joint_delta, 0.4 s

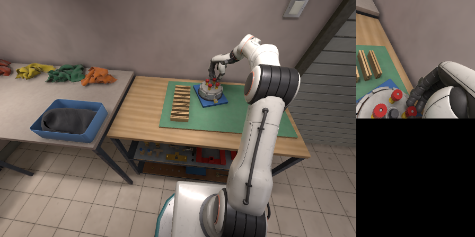R joints 9 41 65 20 58 -78, 820 -11 895, 1 2 -100, 81 58 2, 13, tips 16 46 176, 34 81 178, 8 80 177, -14 61 80, -31 59 72. Torso joints 406. Base. Head 5 52. Camera 17 162 1465, 61 5 -79, 9 -100 0

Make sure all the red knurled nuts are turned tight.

R477454574464370704487t509520494i498492497m500492496r500500500l501499500 B500500500 E499500
